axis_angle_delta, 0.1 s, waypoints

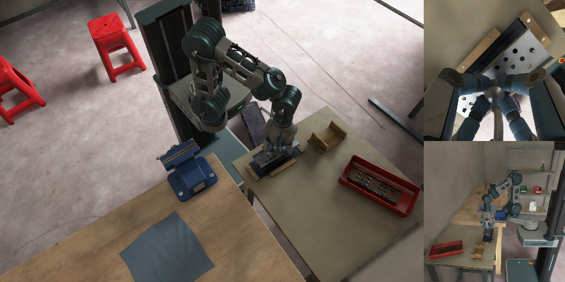R 447 52 966, 0 0 -100, -100 8 0, 22, tips 0 -20 156, 20 0 157, 0 21 157, -21 0 157. Base. Camera 777 -375 1874, -47 24 -85, 58 81 -10

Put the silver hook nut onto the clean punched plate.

position: 0.0 0.0 -0.5; rotation: -0.45 -0.37 -0.81 0.5; gripper: 0.7; thumb: 0.0 1.4 -0.8; index: -2.4 0.0 -1.3; middle: 0.0 -2.4 -1.3; ring: 2.3 0.0 -1.2
